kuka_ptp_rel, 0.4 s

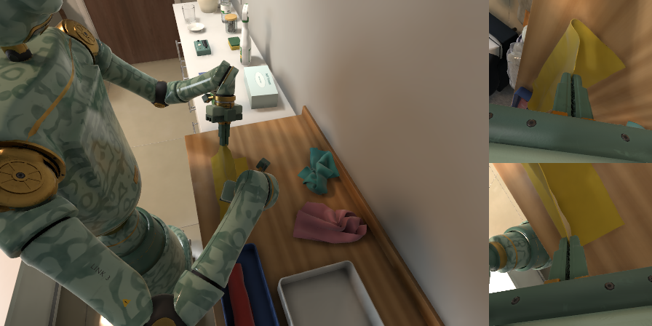R joints 54 43 -55 105 117 -100 15, 426 -137 111, -14 47 -87, 90 -31 -31, 2. L joints 37 19 -27 104 117 -140 -145, 425 97 109, -14 -46 -88, 89 32 -31, 2. Torso joints 358. Base. Camera 371 -551 767, 12 63 -77, 98 -20 -1

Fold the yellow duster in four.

R: PTP_REL {A1 4.95, A2 -6.40, A3 -4.85, A4 -15.50, A5 6.05, A6 -5.32, A7 4.16}
R: GRIP(2.9)
L: PTP_REL {A1 6.34, A2 -2.64, A3 -3.68, A4 -15.93, A5 0.83, A6 0.05, A7 2.84}
L: GRIP(1.2)
